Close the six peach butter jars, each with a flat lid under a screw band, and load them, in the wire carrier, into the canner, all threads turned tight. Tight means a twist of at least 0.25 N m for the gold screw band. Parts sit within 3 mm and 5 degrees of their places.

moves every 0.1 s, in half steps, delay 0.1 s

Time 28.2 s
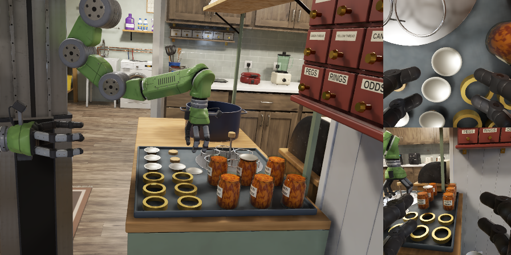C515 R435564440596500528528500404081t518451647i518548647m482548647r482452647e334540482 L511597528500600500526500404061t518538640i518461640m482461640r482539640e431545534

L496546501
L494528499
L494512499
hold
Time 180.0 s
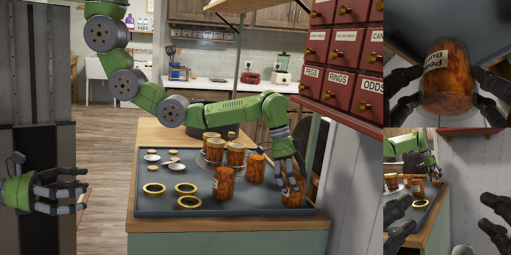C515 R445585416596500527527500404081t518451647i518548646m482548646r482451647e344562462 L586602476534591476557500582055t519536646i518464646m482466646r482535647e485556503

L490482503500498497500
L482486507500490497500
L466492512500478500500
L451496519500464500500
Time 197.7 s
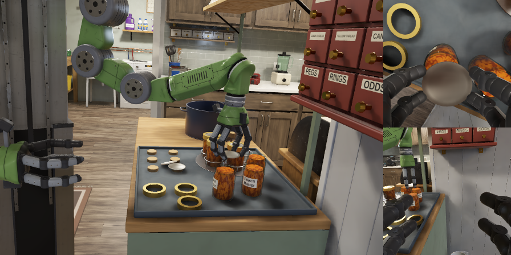C515 R446565406596500527527501404081t518451647i518548646m482548646r482451647e345540453 L536582483500600501582499557051t518534647i518467647m482466646r482534646e458538500

hold
hold
hold
hold
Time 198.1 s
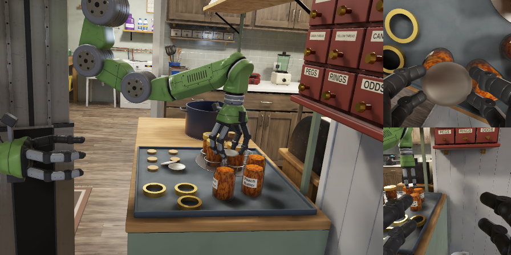C515 R445564410596500527527499404081t518451647i518548646m482548646r482451647e345540454 L535582486500600500582500557051t518534647i518467647m482466646r482534646e457538500

hold
hold
hold
L488510495499494498500
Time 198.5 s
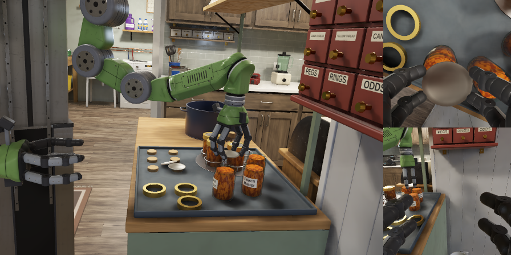C515 R445564408596500527527500404081t518451647i518548646m482548646r482451647e345540453 L535582484500600500582500557051t518534647i518467647m482466646r482534646e458538500

L480522482499490498500
L483538483500492500500
L492548491
L497538497
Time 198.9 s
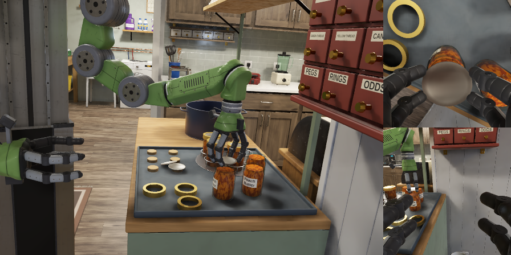C515 R445564409596500527527500404081t518451647i518548646m482548646r482451647e345540453 L534590482500600500579500561051t518534647i518467647m482466646r482534646e456543499

L496522501
L494510502
L494508502
L494506502t500498499i500503499r500498500
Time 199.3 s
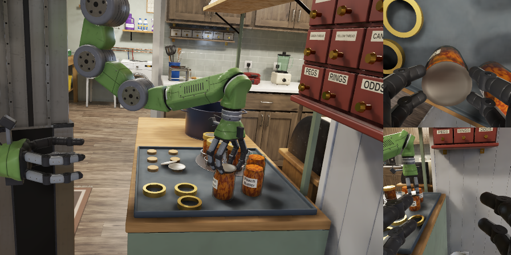C515 R445564409596500527527500404081t518451647i518548646m482548646r482451647e345540454 L534593482500600500579500562051t518534647i518467646m482466646r482534646e456544499

hold
hold
L497502500
hold
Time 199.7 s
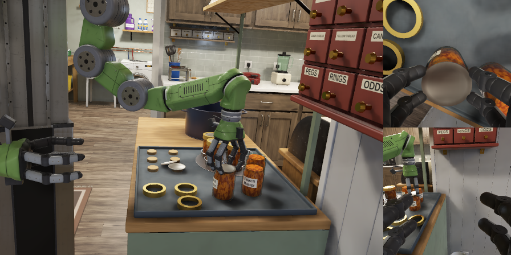C515 R445564409596500527527500404081t518451647i518548646m482548646r482451647e345540453 L534593482500600500579500562051t518533646i518466646m482466646r482534646e456545499

hold
L494500499
L493498498
L495498497
L495498497
L493500498
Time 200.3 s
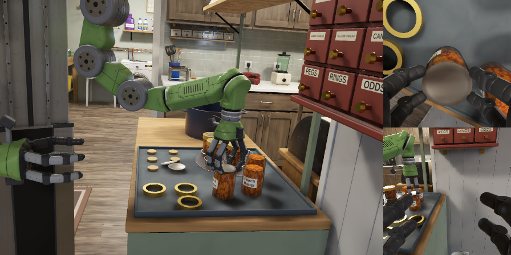C515 R445564409596500527527500404081t518451647i518548646m482548646r482451647e345540453 L534593482500600500579500562051t518533646i518467646m482466646r482534646e456544499

L493504498
hold
L494504499
L494506499500502500500
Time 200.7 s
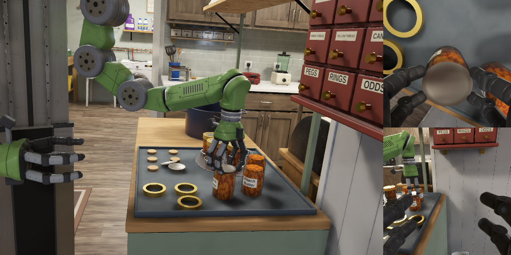C515 R445564409596500527527500404081t518451647i518548646m482548646r482451647e345540453 L533593482500600500579500562051t518534646i518467646m482466646r482534646e455545499

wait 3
Lt500499500i500501500m500501500r500499500
Lt499500500i500501500m500500501r500500501
Lt500501500i500499500m500499500r500501500
Lt500502500i500498500m500498500r500502500
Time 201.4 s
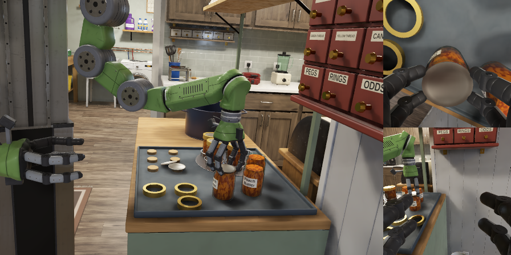C515 R445564409596500527527500404081t518451647i518548646m482548646r482451647e345540453 L533594482500600500579500561052t518535646i518467646m482466646r482534647e455545499

Lt500502500i500497500m500497500r500503500
L496500501t500503500i500497500m500496500r500503500
Lt500508500i500491500m500492500r500508500
hold
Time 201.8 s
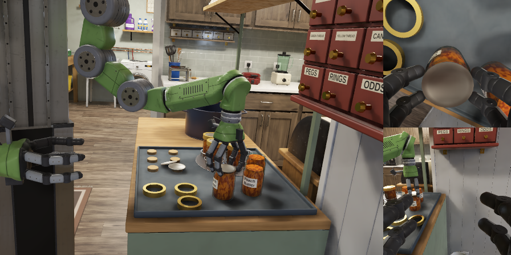C515 R445564409596500527527500404081t518451647i518548646m482548646r482451647e345540453 L534594482500600500579500561057t518537646i518464646m482463646r482537647e455545499

Li500494501
hold
hold
Lm500499500
L493490501
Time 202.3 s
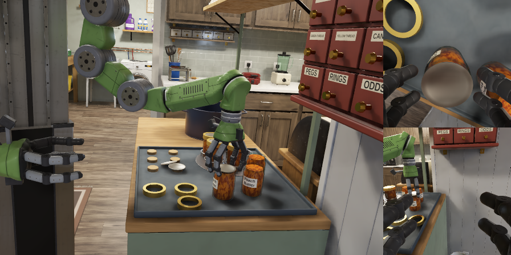C515 R445564409596500527527500404081t518451647i518548646m482548646r482451647e345540453 L534594482500600500579500561071t518544646i518456647m482457646r482543647e455545499

L493476504
L488464523500506500500
L475458554500514500500
L465466583500520500500
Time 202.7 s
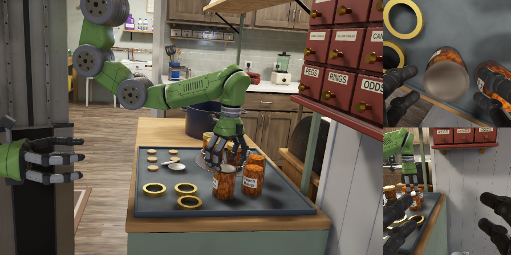C515 R445564409596500527527500404081t518451647i518548646m482548646r482451647e345540453 L532588485500600500581500558071t518544646i518457647m482457646r482543647e453542501

L462484604501520502500
L458496612500518500500
L455502612499512498500
L446502607496508493500
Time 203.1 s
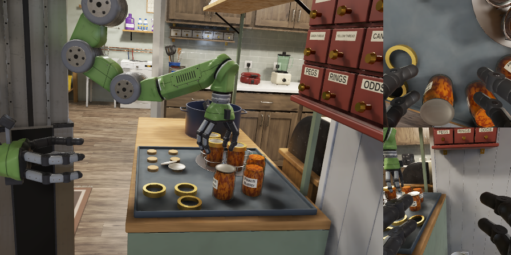C515 R445564409596500527527500404081t518451647i518548646m482548646r482451647e345540453 L526584504501600499588500548071t518544646i518457647m482457646r482543647e446541506

R495502497 L433502602492504491500
L418512589490500488500
L405530570489496486500
L401552553487494487500
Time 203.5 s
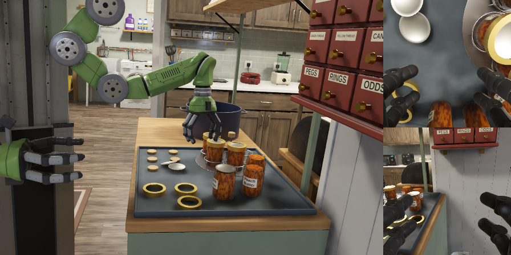C515 R445564409596500527527500404081t518451647i518548646m482548646r482451647e345540453 L511585528509599491589496545071t518544646i518457647m482457646r482543647e427543506

L407570541487494487500
L416574533487496487500
L428566526488496489500
L444550520492494494500
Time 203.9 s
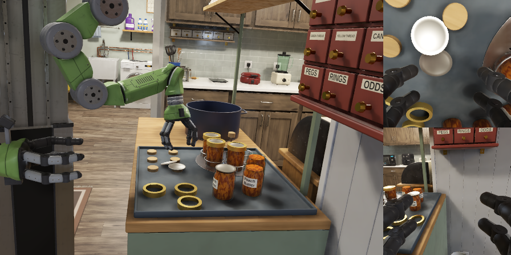C515 R445564409596500527527500404081t518451647i518548646m482548646r482451647e345540453 L493599536520596481587492549071t518544646i518457647m482457646r482543647e416547496

L460534512496496495500
L475520505497498497500
hold
L493502501
